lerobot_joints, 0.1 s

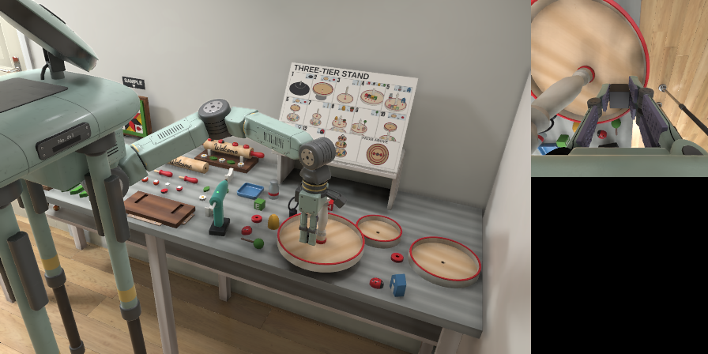R joints 29 108 92 83 72 90 -22, 402 -543 113, 0 0 -100, -100 0 0, 29. Torso joints 617. Base. Camera -504 -819 816, 79 36 -49, 42 -91 1
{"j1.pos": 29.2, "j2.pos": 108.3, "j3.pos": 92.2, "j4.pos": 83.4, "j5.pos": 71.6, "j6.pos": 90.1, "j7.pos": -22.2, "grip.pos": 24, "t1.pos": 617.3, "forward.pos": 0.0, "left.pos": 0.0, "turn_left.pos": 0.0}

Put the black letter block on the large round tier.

{"j1.pos": 29.3, "j2.pos": 107.6, "j3.pos": 92.8, "j4.pos": 83.4, "j5.pos": 72.2, "j6.pos": 89.2, "j7.pos": -22.6, "grip.pos": 21, "t1.pos": 617.4, "forward.pos": 0.0, "left.pos": -0.2, "turn_left.pos": 0.0}
